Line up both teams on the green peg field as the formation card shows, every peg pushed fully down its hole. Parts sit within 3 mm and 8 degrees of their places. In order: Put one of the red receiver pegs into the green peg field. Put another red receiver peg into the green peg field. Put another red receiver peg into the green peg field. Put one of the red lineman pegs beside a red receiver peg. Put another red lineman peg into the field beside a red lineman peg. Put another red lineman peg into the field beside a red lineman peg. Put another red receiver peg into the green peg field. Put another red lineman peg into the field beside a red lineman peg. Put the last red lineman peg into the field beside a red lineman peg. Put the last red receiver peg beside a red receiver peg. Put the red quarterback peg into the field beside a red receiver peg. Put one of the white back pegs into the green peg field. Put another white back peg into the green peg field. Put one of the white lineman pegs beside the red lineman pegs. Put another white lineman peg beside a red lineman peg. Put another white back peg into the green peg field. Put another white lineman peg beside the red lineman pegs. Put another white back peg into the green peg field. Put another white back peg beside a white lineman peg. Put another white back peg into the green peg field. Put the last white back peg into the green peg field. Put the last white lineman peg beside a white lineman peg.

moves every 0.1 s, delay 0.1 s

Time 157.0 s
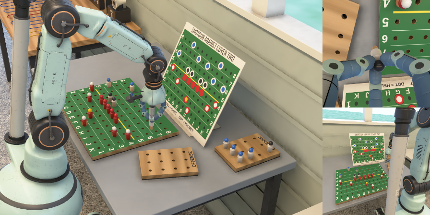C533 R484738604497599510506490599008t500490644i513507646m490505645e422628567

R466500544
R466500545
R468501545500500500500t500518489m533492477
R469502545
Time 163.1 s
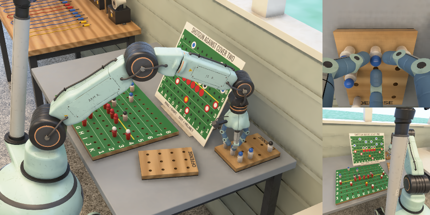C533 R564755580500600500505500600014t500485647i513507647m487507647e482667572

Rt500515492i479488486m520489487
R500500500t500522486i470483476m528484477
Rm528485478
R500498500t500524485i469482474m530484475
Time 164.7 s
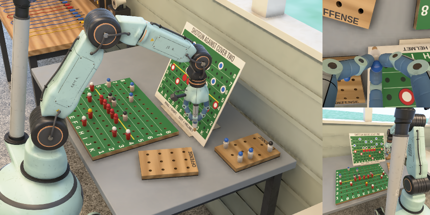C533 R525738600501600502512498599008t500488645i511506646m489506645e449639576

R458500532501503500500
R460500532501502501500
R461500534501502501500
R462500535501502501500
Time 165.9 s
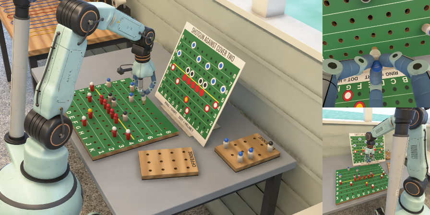C533 R478738648501600504522495598009t500488645i511506646m489506645e434634583

R490502517
hold
R500500500500500500500
hold
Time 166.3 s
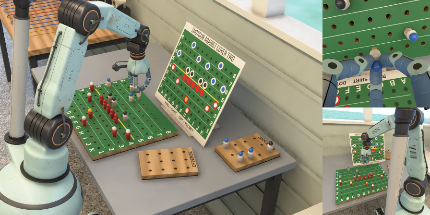C533 R476739653501600506523494597009t500488645i511506646m489506645e434635585

hold
R501515499501500501500
R501530499502500502500
R501532500502500501500
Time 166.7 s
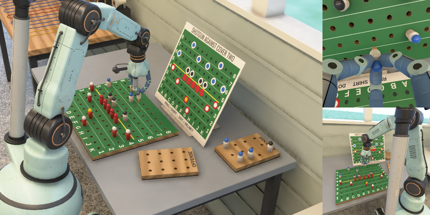C533 R476747652499600507523493597009t500488645i511506646m489506645e436636587

R500529500
R500528500
R500528499
R500519499
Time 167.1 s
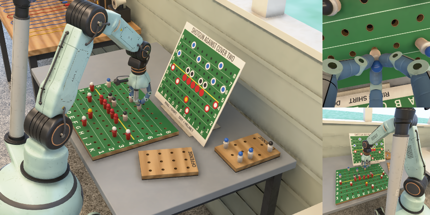C533 R476757652499600508522492597008t500488644i511506645m489506645e440639592

R500510499t500523485i469482474m530483475
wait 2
R500505500t500512493i482490489m517490489
R500501500t500499500i499500500m501500500
R500500500t500498500i502501500m498501500
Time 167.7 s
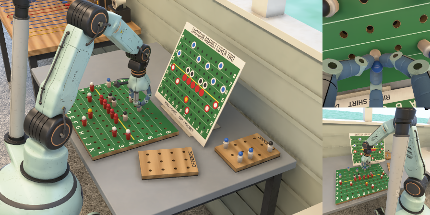C533 R476757652499600508522492597010t500488645i511507646m489506645e440639592

Rt500496500i503502500m497502500
Rt500493501i506504500m494504500
Rt500491501i507504500m493505500
Rt500493501m494504501
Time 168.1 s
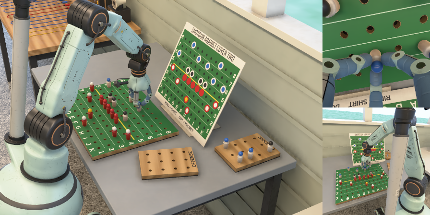C533 R476757652499600508522493597020t500482645i516509646m485509645e440639592

R500497500t500497501i503501501m497502501
R501484499
R503471495
R511472480
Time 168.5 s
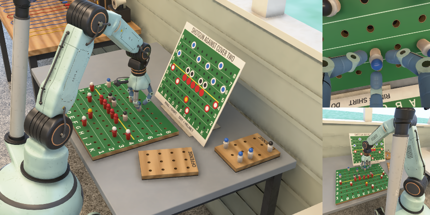C533 R476753652499600508522492597030t500478646i520511647m480512646e438637589

R520480466499500500500
R526489458
R529496456499500499500
R530500457498500499500
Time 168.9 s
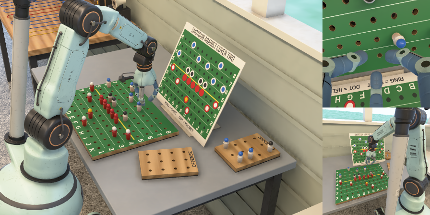C533 R485745637499600507522493597029t500478646i520511647m480511646e436634580

R533500458
R534500460
R535500461499500499500
R537500463498500499500
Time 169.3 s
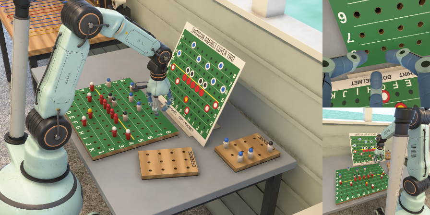C533 R501745617500600506522494597029t500478646i520511647m480511646e439634577

R538501464498500499500
R540501465
R541500467
R542500469498500499500
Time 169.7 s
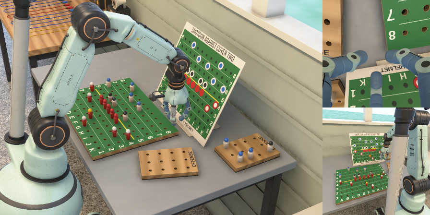C533 R516745603500600505522495597029t500478646i520511647m480511646e447638575

R544501471498500498500
R545501473
R546500474499501499500
R546500477
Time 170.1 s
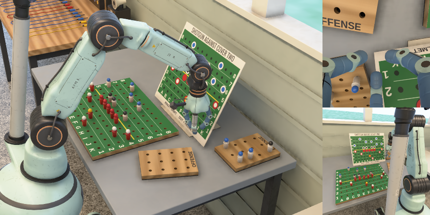C533 R535745591501600503522496597029t500478646i520511647m480511646e460645574

R548501478499500498500
R549502480
R549502482498500499500
R550504484
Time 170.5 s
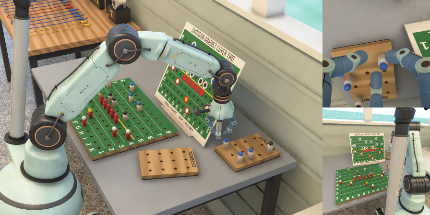C533 R556745582502600502523497597029t500478646i520511647m480511646e475658571

R549506487
R543507488499500498500
R534506492
R519503496
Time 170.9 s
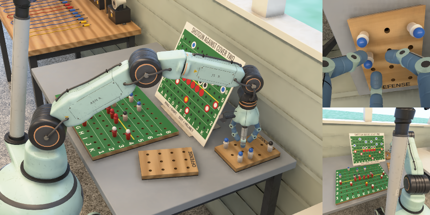C533 R577748576503600500523499597029t500478646i520511647m480511646e489677569

hold
hold
hold
R502509501
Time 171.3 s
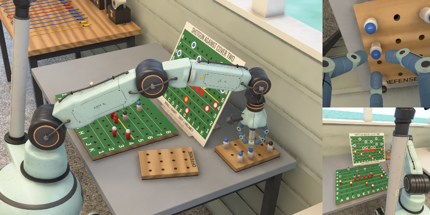C533 R578748575504600500523499597029t500478646i520511647m480511646e490680569

R503519501t500505500i494497499m505497500
R502520501t500511500i490494499m510494500
R500514500t500509500i492496500m508495500
R500507500t500507497i490495496m509495496
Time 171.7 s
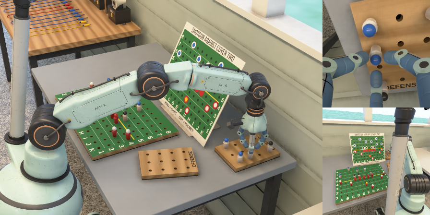C533 R579755575504600500523499597016t500484647i514508646m486508647e491682569

Rt500515491i479488486m520488486
Rt500524484i469483475m530483475
Rt500524485i470483475m530483476
Rt500524485m531483475
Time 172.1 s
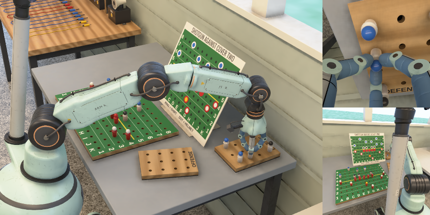C533 R579756575504600500523499597009t500487645i510504644m488507645e491682569

Ri472486478
hold
R500500499m530482475
hold
hold
